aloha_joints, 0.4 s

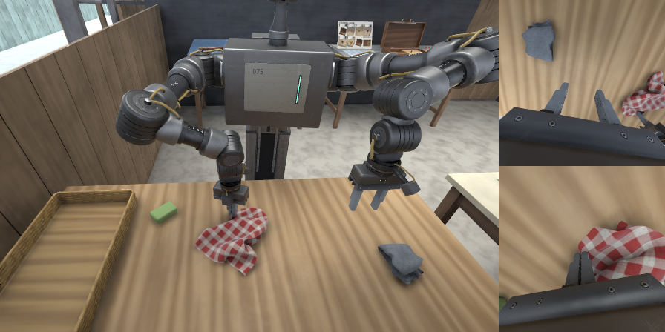R joints 92 15 -122 125 -60 -17 -149, 370 -131 14, 1 4 -100, 29 96 4, 2. L joints 117 30 -117 111 -70 18 -5, 499 230 212, 0 0 -100, 12 -99 0, 50. Torso joints 729. Base. Camera 966 -69 683, -79 -1 -61, -4 100 3
[2.049, 0.530, -2.035, 1.934, -1.229, 0.306, -0.089, 0.46, 1.601, 0.264, -2.131, 2.176, -1.054, -0.299, -2.595, 0.02, 0.729, 0.000, 0.000, 0.000]

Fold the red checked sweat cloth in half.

[2.051, 0.530, -2.035, 1.934, -1.230, 0.309, -0.089, 0.46, 1.784, 0.300, -2.023, 2.235, -1.115, -0.089, -2.223, 0.00, 0.728, 0.000, 0.000, 0.000]
